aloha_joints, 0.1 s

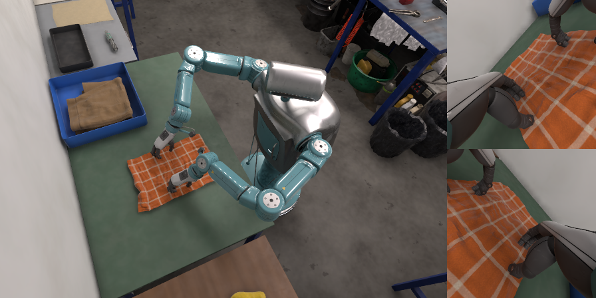R joints 117 33 -107 98 63 -56 64, 637 -113 835, 1 1 -100, 98 22 1, 43, tips 15 17 124, 21 75 125, 4 75 125. L joints 106 27 -93 96 55 -71 69, 629 74 835, 1 0 -100, -99 13 -1, 43, tips 15 -17 125, 21 -76 125, 4 -75 125. Torso joints 151. Base. Camera 774 582 1977, -29 -45 -84, -90 43 8
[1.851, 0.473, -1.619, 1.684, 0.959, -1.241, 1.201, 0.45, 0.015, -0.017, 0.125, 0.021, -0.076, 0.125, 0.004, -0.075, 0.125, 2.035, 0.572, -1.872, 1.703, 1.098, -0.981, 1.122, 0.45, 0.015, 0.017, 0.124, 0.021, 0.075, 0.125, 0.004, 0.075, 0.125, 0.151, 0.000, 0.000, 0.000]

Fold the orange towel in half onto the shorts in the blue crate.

[1.849, 0.473, -1.621, 1.683, 0.954, -1.239, 1.202, 0.37, 0.015, -0.022, 0.125, 0.021, -0.072, 0.125, 0.004, -0.070, 0.125, 2.032, 0.571, -1.873, 1.703, 1.092, -0.978, 1.126, 0.37, 0.016, 0.020, 0.124, 0.021, 0.071, 0.125, 0.004, 0.070, 0.125, 0.151, 0.000, 0.000, 0.000]
